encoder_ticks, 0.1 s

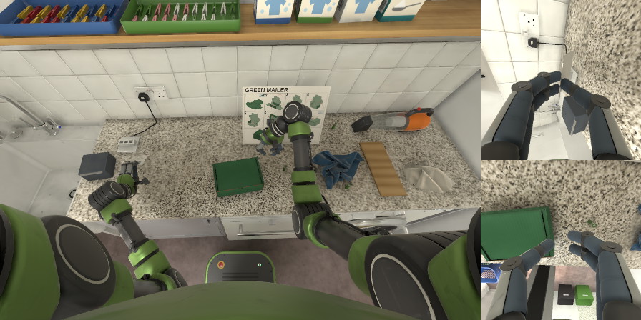R joints -3 18 95 43 -111 99, 554 -122 176, 2 0 -100, 19 -98 0, 21, tips 0 -19 145, 12 19 146, -12 20 146. L joints 40 -13 114 15 -75 -30, 493 449 164, 92 17 -34, -33 -6 -94, 0, tips 0 6 145, 12 -6 146, -12 -7 146. Torso joints 816. Base. Head 0 60. Camera 100 1 895, 50 0 -87, 0 -100 0
2009,2253,3125,2537,784,3176,21,0,-19,145,12,19,146,-12,20,146,2507,1905,3350,2217,1189,1704,0,0,6,145,12,-6,146,-12,-7,146,816,0,0,2048,2047,2730

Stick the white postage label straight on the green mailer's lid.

2003,2262,3114,2536,790,3178,26,0,-22,146,12,21,147,-12,21,146,2354,1839,3406,2144,1227,1853,0,0,-2,140,12,1,143,-12,1,143,816,0,0,2048,2047,2730
